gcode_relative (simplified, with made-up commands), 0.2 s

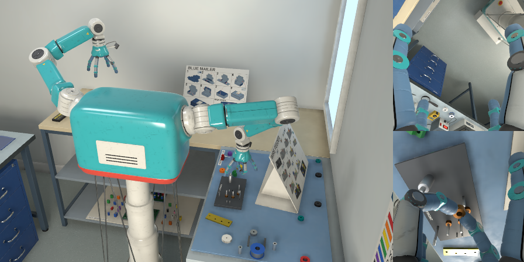R 246 -417 102, -1 1 -100, -87 -50 1, 8, tips 0 -11 111, 77 0 122, 0 11 111, -78 0 121. L 415 308 487, 0 0 -100, 0 -100 0, 126, tips 0 73 123, 73 0 123, 0 -73 123, -73 0 123. Base. Camera -1265 -544 1175, 85 19 -49, 22 -98 0

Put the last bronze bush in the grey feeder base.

T1 G91 G1 X-8.6 Y1.3 Z1.8 A0.0 B0.0 C0.8 S0.0
T2 G91 G1 X0.4 Y0.0 Z-0.1
